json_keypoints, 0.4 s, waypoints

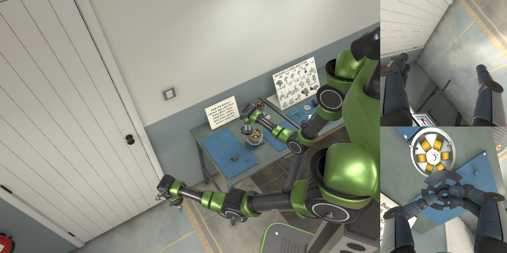R 494 -464 985, -2 6 -100, -39 92 6, 19, tips 0 -18 130, 12 18 131, -12 18 131. L 727 220 1019, 48 0 -88, -88 0 -48, 126, tips 0 75 145, 12 -74 147, -12 -74 147. Base. Camera 211 614 2184, 40 -58 -71, -89 -43 -15
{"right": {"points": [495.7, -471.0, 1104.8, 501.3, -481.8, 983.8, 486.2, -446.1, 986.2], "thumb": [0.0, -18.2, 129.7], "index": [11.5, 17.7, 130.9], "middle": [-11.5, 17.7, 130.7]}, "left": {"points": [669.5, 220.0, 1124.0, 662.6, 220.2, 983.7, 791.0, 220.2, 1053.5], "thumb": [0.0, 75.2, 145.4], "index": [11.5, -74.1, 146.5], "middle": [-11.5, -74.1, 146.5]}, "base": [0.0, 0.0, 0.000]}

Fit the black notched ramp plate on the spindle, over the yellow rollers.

{"right": {"points": [469.2, -492.4, 1101.8, 471.4, -496.5, 981.3, 462.1, -474.4, 982.7], "thumb": [0.0, -9.3, 124.8], "index": [11.5, 10.8, 128.0], "middle": [-11.5, 11.8, 127.8]}, "left": {"points": [669.5, 220.0, 1123.8, 662.8, 220.3, 983.4, 791.1, 220.2, 1053.4]}}
